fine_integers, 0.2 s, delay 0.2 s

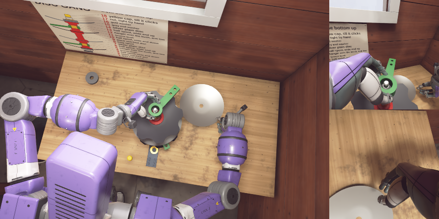R 538 -421 79, 45 46 -77, -54 -54 -64, 14, tips 15 33 124, 24 61 125, 6 62 125, -10 40 66. L 477 -121 358, 1 -60 -80, -100 3 -3, 44, tips 13 -14 124, 23 -73 125, 5 -73 125, -11 -43 55. Base. Camera 219 -202 1349, 25 4 -97, 17 -99 0
53787,-42051,7944,-22880,9413,-3441,1385,1488,3261,12422,2385,6142,12522,638,6151,12548,-988,4030,6583,47689,-12133,35800,18185,-18985,6373,4446,1342,-1374,12420,2345,-7333,12550,494,-7308,12519,-1074,-4336,5540,0,0,0

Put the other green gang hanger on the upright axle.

53718,-42027,7851,-22887,9424,-3422,1412,1489,3244,12425,2399,6095,12549,637,6166,12555,-987,4030,6593,47612,-12066,31376,18164,-18982,6430,2999,1636,-5288,11243,2115,-5217,11949,569,-5433,11847,-1077,-4339,5532,-11,4,-4
